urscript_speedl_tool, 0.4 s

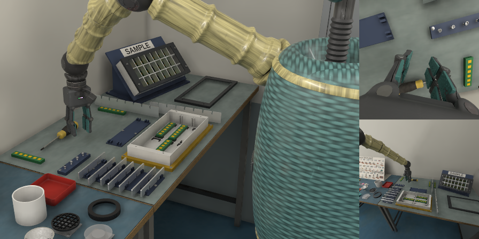R -330 718 1475, 0 100 -3, -82 -2 -57, 42. Base. Camera 790, 1 42 91, 100 -2 0

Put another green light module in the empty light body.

speedl(in_tool([-0.026, 0.281, 0.016, 0.05, 0.01, -0.87]), a=5)
rq_move(160)
set_base([0.000, 0.000, 0.000])
